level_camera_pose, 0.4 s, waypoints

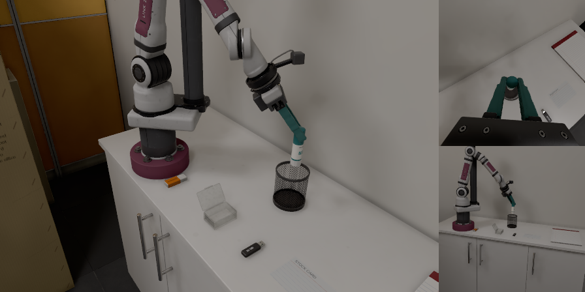R 183 388 705, 58 82 -2, -3 0 -100, 23. Camera 588, 0 52 86, 100 0 0
R546597426558582498497500400023

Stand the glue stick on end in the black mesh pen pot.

R546609426558581498497500400018
